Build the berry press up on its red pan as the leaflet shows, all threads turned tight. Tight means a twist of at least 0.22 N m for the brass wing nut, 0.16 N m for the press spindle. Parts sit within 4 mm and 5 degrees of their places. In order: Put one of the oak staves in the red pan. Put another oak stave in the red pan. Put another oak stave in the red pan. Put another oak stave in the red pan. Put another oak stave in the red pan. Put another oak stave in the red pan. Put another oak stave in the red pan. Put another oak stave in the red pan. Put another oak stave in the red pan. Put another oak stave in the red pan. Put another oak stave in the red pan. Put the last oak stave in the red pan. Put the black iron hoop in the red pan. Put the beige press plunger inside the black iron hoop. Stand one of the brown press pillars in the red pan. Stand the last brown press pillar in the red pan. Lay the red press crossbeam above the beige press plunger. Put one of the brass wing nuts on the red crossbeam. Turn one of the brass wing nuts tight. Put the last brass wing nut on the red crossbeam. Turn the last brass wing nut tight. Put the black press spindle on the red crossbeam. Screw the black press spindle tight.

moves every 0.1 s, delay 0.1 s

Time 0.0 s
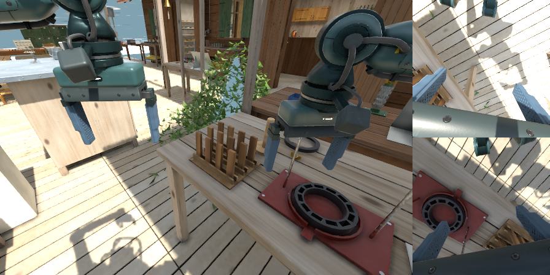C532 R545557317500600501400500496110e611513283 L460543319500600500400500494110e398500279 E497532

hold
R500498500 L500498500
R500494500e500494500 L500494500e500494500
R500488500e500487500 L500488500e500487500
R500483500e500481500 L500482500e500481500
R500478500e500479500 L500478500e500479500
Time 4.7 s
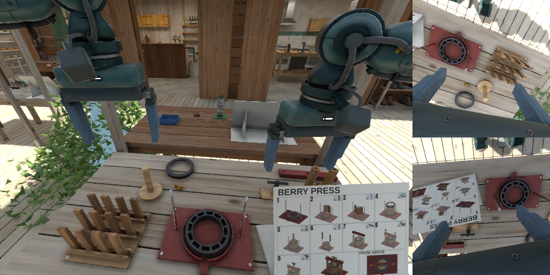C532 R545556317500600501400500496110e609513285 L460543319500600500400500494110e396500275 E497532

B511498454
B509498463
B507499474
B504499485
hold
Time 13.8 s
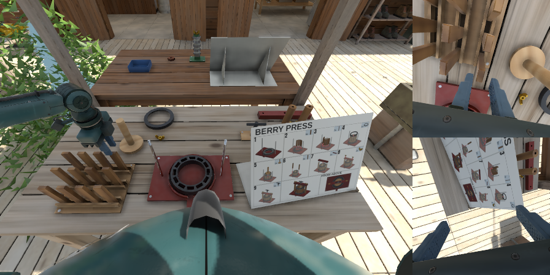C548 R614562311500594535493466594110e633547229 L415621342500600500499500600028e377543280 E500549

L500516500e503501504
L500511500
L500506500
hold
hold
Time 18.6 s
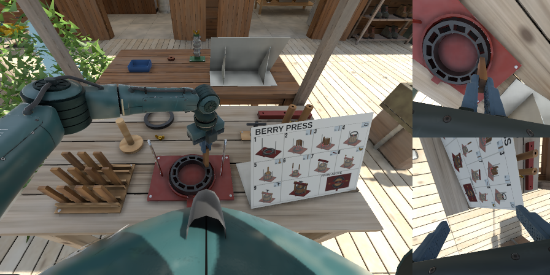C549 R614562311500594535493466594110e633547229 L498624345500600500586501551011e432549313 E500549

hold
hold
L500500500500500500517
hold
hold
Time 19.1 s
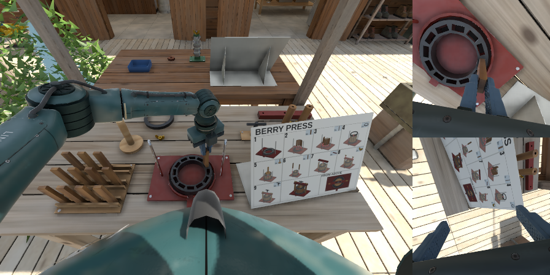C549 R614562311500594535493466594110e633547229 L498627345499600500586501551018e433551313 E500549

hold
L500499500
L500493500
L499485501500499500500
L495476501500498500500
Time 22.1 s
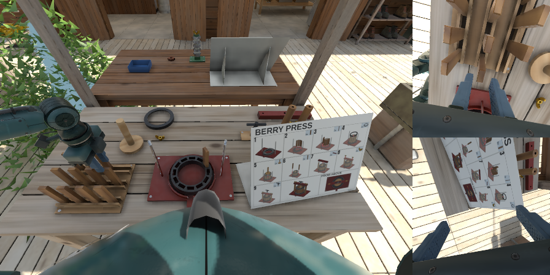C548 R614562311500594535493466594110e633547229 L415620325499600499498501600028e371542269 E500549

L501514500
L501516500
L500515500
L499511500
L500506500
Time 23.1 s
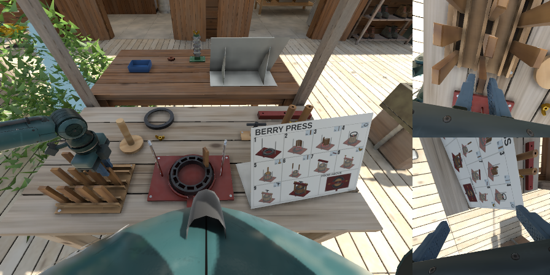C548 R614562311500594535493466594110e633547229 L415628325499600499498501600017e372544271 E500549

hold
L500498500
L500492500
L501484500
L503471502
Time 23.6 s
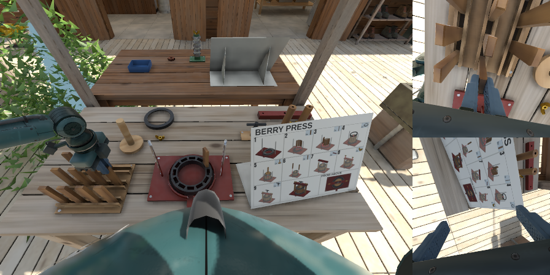C549 R614562311500594535493466594110e633547229 L415626325499600499498501600011e372544270 E500549

L508462505500501500500e500487502
L521463513500504500500
L534472521500507501500
L542478526500509501500
L544481528500510500500
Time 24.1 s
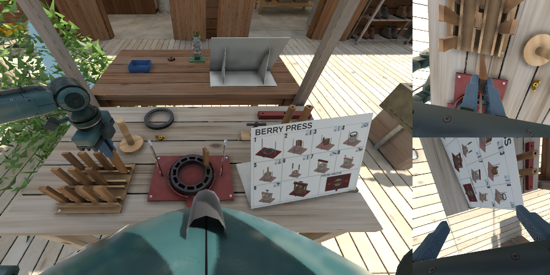C548 R614562311500594535493466594110e633547229 L426609332499600499505501600011e375539276 E500549

Re500500501 L545482528500510499500e531492539
L546482527500510500500
L547482524500510500500
L548482520500509500500
L550482515501509500500
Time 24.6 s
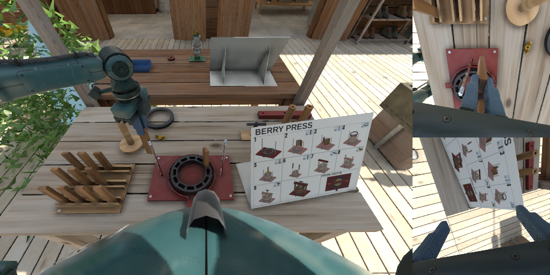C549 R614562311500594534493466594110e633547229 L450599346499600498523502597011e392536296 E500549

L552481511501510499500e539492524
L552482507500510499500e539488520
L552482503500510500500e541490518
L551484501500509500500e541492515
L548487501501509500500
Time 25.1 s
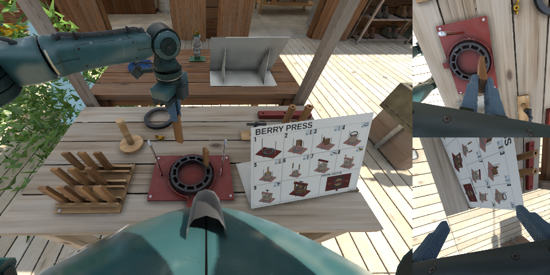C549 R614562311500594534493466594110e633547229 L478590351499600499540502591011e413531309 E500549

L537501501501507500500
L525518500500504500500
L512537500500502499500
L504548501
L500552500
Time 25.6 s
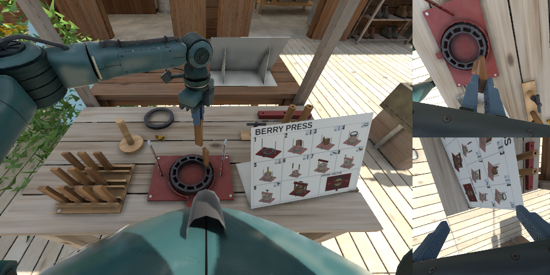C549 R614562311500594535493466594110e633547229 L492598351499600499549501587011e428534313 E500549

L500549500e504522500
L500537500
L499523500
L500510500
L500503500
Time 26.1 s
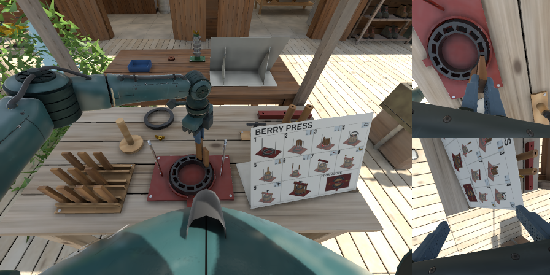C549 R614562311500594535493466594110e633547229 L492618351499600500549501587011e429545313 E500549

hold
hold
L500503500
L500508500
L500513500
L500515500
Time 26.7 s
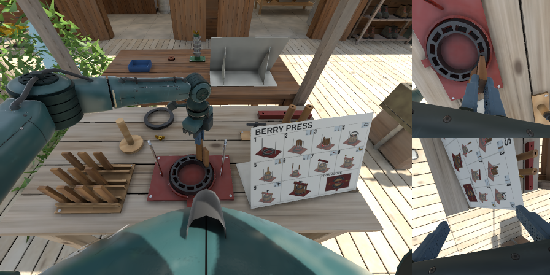C548 R614562311500594535493466594110e633547229 L492619351499600500549501587011e429546313 E500549

L500516500
L500515500
L499509500
hold
L500500500
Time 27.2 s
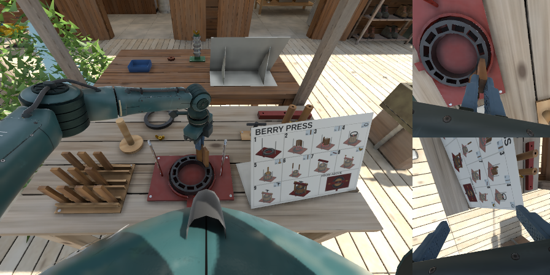C549 R614562311500594535493466594110e633547229 L492627351499600500549501587011e431550313 E500549

hold
L500500500500499500517
hold
hold
hold
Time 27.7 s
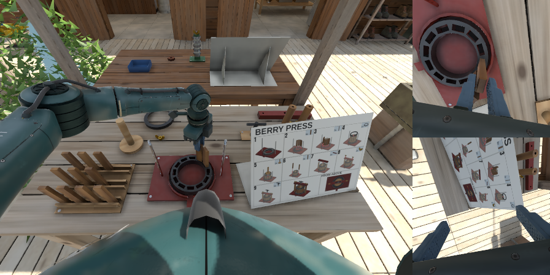C549 R614562311500594535493466594110e633547229 L492627351499600500548501588024e430550313 E500549

L500499500
L500494500
L500487500
L497477498
L493471494500499500500e487482500
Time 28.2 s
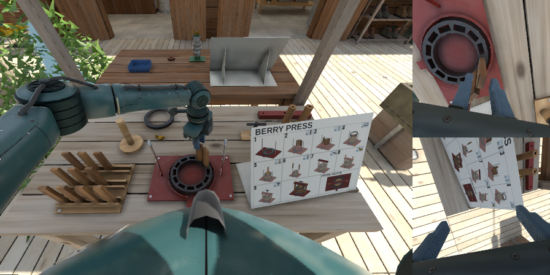C549 R614562311500594535493466594110e633547229 L492623351499600500548501588028e430549313 E500549

L483477485500496500500e476484497
L473489476500494500500e464489492
L465498470499492500500e458495488
L462501467499492500500e456495484
L461503465499491500500
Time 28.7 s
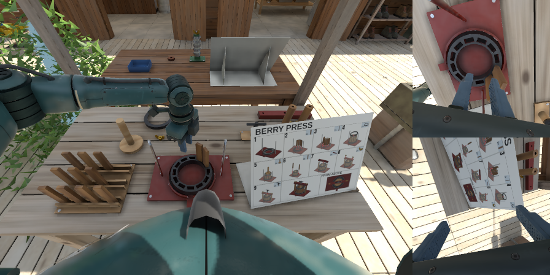C549 R614562311500594534493466594110e633547229 L479615340499600500539500592028e415542310 E500549

L461503466500491500500
L459504467499491501500
L458504469499492501500
L456504472499491500500
L455504476499491500500
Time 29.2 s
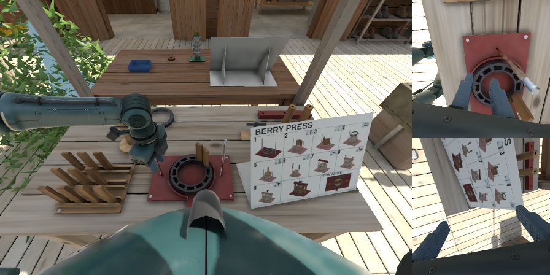C549 R614562311500594535493466594110e633547229 L458616323499600500524500597028e393542297 E500549

L452504480500491500500
L451503484500492500500e468496458
L450503486500492501500e472496457
L451503488499491501500e475495457
L453503489499491500500
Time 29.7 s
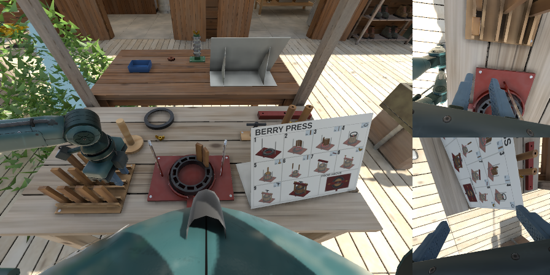C548 R614562311500594535493465594110e633547229 L432619313499600500508500600028e374541275 E500549

L458502492500493500500
L469502494500495500500
L480501496500497501500
L491501498
hold
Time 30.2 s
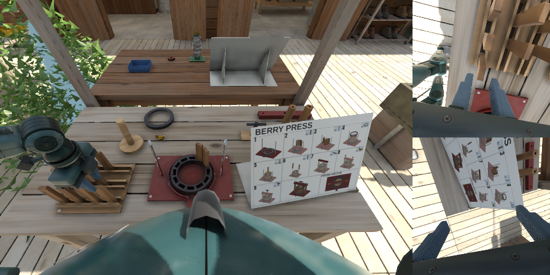C548 R614562311500594535493466594110e633547229 L415619309499600499498501600028e367540258 E500549

L500500500
hold
L500500500
L500504500500499500500
L500509500
L500514500
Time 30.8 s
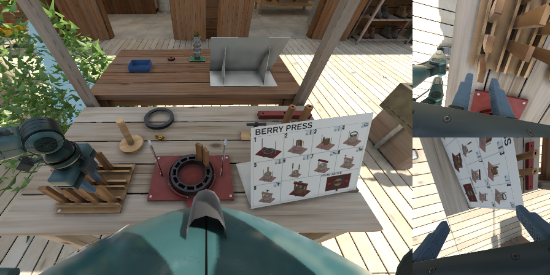C548 R614562311500594535493466594110e633547229 L415620309499600499498501600028e367540257 E500549

L500516501500500499500
L500514500
L500511500
L500506500
hold
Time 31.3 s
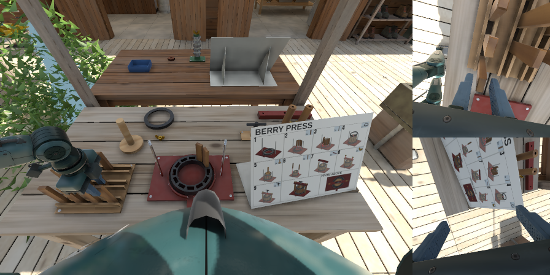C548 R614562311500594535493466594110e633547229 L415627309499600499498501600028e368542259 E500549

hold
L500500500500500500472
hold
hold
hold
hold
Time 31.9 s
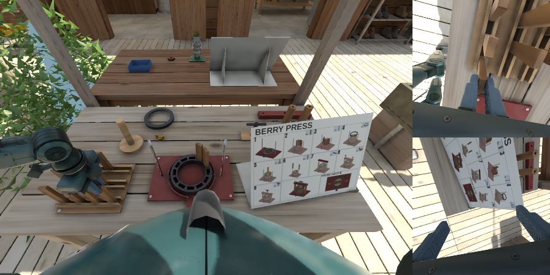C549 R614562311500594535493466594110e633547229 L415628309499600499498501600012e368542259 E500549

hold
L500498500
L500492500
L500484500
L503471503
L507461508
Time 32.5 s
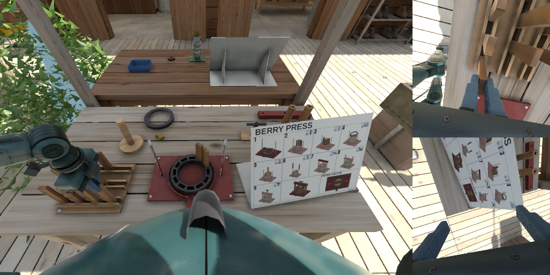C549 R614562311500594535493466594110e633547229 L415624309499600499498501600011e367541258 E500549

L517464518
L527472529e513492538
L534479536e520491547
L536481538e525490548
L537482538500500500500e528491546
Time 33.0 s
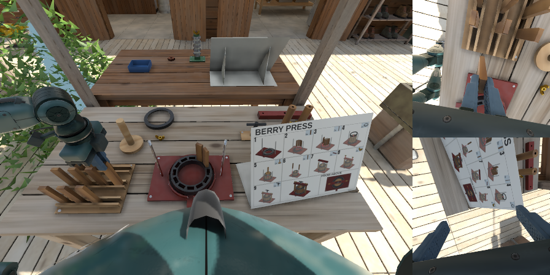C549 R614562311500594535493466594110e633547229 L425608321499600499497501600011e372537270 E500549

L537481538e531492543
L540481536e534494541
L542481532e534494536
L545482527e536493533
L547482524e540492531
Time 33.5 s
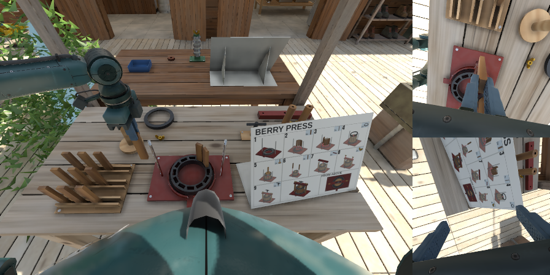C549 R614562311500594535493466594110e633547229 L446598340499600498497502600011e388533293 E500549

L549482520e542491528
L550483516
L550483514
L546487513
L536501510
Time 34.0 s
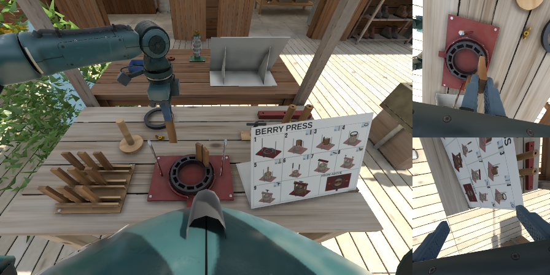C549 R614562311500594534493466594110e633547229 L472589350499600499497501600011e411529308 E500549

L524518507
L512536503e513514505
L503548501
L500552500
L500550500
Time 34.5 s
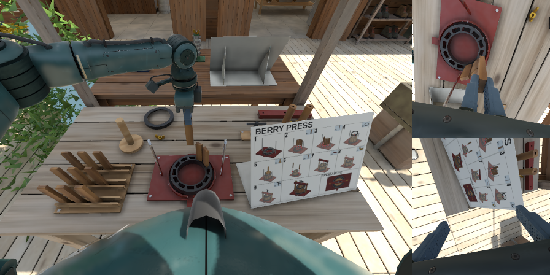C549 R614561311500594535493466594110e633547230 L484600353499600499497501600011e422534312 E500549

L500537500
L500523500
L500510500
hold
hold
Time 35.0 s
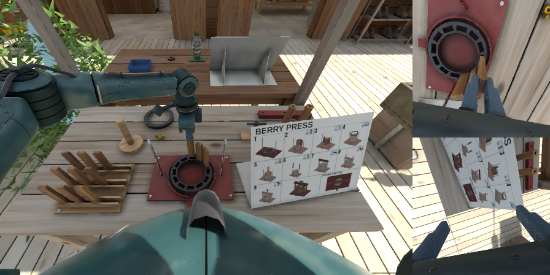C549 R614561311500594535493466594110e633547230 L484617353499600499497501600011e423544312 E500549

hold
L499500500
hold
L499500500
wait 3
L500504500
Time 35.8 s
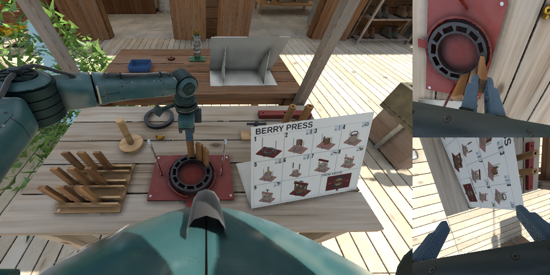C549 R614561311500594535493466594110e633547230 L483617353499600499497501600011e423544312 E500549

L501508499
L501513499
L501515500e502504499
L500517500
L500516500
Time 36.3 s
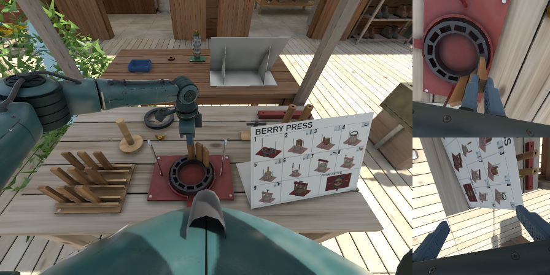C549 R614562311500594535493466594110e633547229 L484623353500600499497501600011e424546312 E500549

L500511499
hold
L500500500
hold
hold
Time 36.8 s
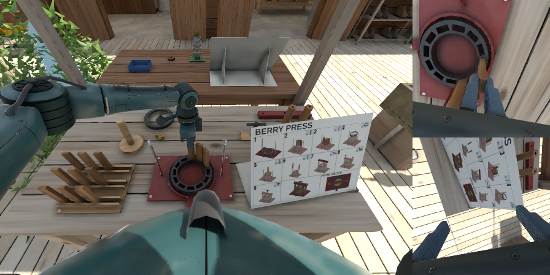C548 R614562311500594535493466594110e633547229 L484627353499600499498501600011e425548312 E500549

hold
hold
L501500500
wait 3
L500500500500500500517
hold
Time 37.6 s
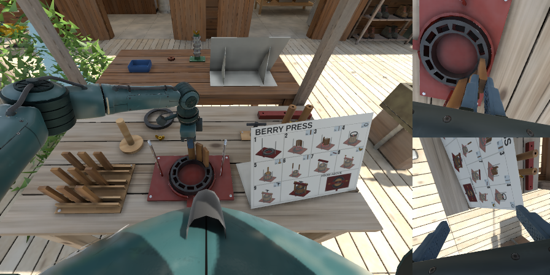C548 R614562311500594535493466594110e633547229 L484627353499600499498501600011e425549312 E500549

hold
hold
hold
hold
L500497500
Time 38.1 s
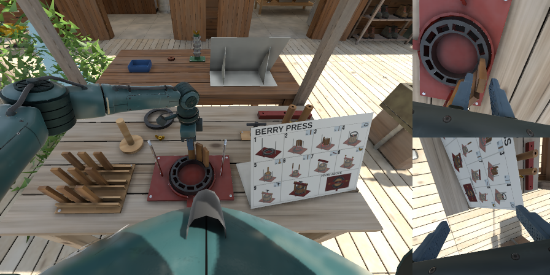C549 R614562311500594535493466594110e633547229 L484627353499600499498501600028e425549312 E500549

L500490500
L497480501
L492471501
L480473502
L465485503e471488492
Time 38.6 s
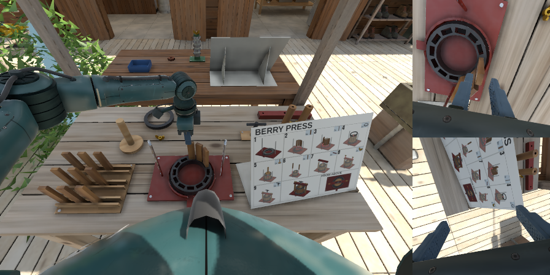C549 R614562311500594535493466594110e633547229 L481617353499600500498500600028e422545312 E500549

L453497505e467494489
L447502506e465497486
L445503506e466500484
L445503505e468501483
L445504502e469498482
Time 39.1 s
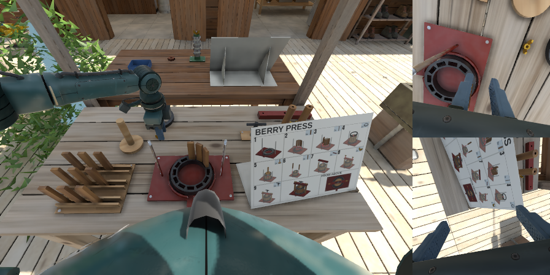C549 R614562311500594535493465594110e633547229 L455616356499600499497501600028e406542306 E500549

L445504498
L446503494
L446502490
L447505484
L449504480e470497468
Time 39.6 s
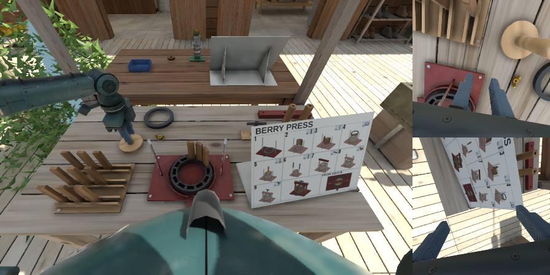C548 R614561311500594535493465594110e633546230 L426617353499600499498501600028e389541294 E500549

L451503479e473496468
L454502480e477498469
L462503483e483500475
L473502488e489498483
L485502493
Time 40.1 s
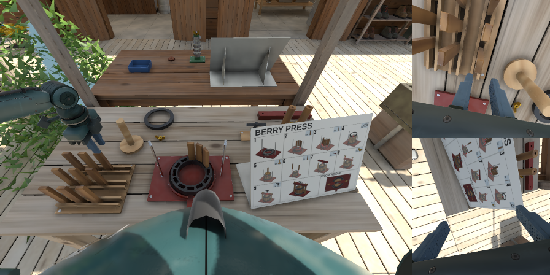C548 R614563311500594535493466594110e633547229 L403620343499600499498501600028e376541278 E500549

hold
hold
hold
L500504500
L499508500
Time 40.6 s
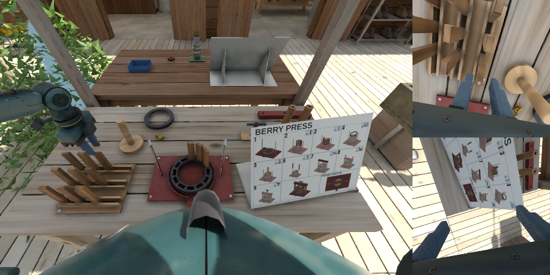C548 R614562311500594535493466594110e633547229 L401620341499600499498501600028e374541275 E500549

L499514500
L500517500500501500500
L501515500
L500511500
hold
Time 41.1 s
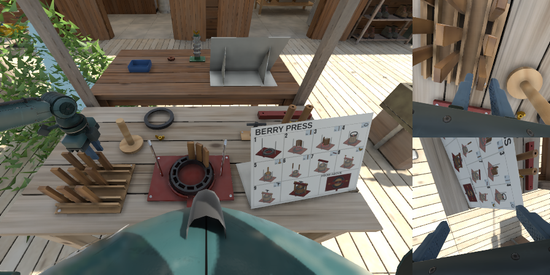C549 R614562311500594535493466594110e633547229 L400627341499600499498501600028e375543277 E500549

hold
hold
L500500500500500500472
hold
hold
hold
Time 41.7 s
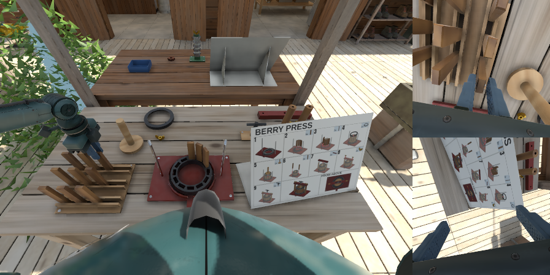C549 R614562311500594535493466594110e633547229 L400628341499600499498501600015e375543277 E500549

hold
hold
L500497500
L500490500
L502479500
L504466501500499500500
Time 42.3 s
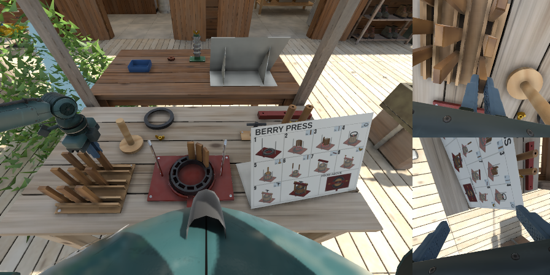C549 R614562311500594535493466594110e633547229 L400626341499600499499501600011e375543276 E500549

L514462502500497500500
L528467503500494500500
L541473505500492500500e510489517
Re500498500 L547478506500491500500e515489522
L549481506500490500500
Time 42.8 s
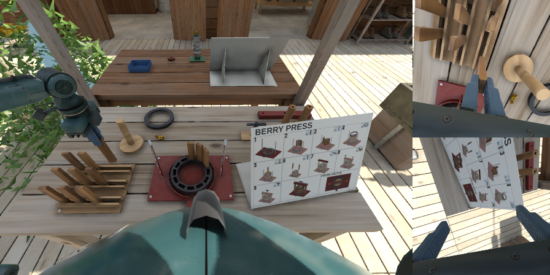C549 R614562311500594535493466594110e633547229 L411610343499600499491501600011e376538279 E500549

L549482505499490500500
L550480506500490500500
L551481506500490500500
L550482505500490500500e527489525
L550481506500490499500
